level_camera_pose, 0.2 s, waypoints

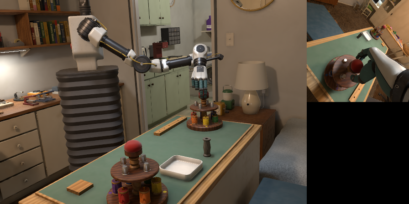R 226 305 1348, 0 100 0, -19 0 -98, 59, tips 15 10 124, 24 84 125, 6 83 125, -10 41 65, -22 40 58. Base. Camera 479, -2 24 97, 100 7 0
R557576587500600500481500402059t500500500i500500500m500500500r500500500l500500500 B500500500

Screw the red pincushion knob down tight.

R557574587500600501481501402059t500499500r500499500
